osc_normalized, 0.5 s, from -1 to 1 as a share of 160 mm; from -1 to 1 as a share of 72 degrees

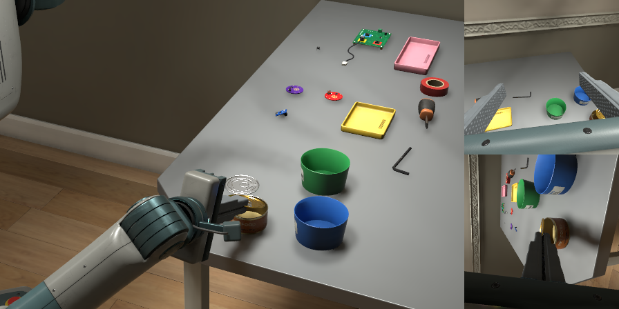R 548 122 68, 2 91 -41, -2 -41 -91, 1. L 471 433 368, 88 -13 -46, -7 -99 14, 128. Camera 1007 -799 798, -39 76 -52, 89 46 1

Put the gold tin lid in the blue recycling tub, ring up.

[0.210, 0.081, 0.407, -0.159, 0.021, -0.077, 0.99, 0.000, 0.000, 0.000, 0.000, 0.000, 0.000, -1.00]
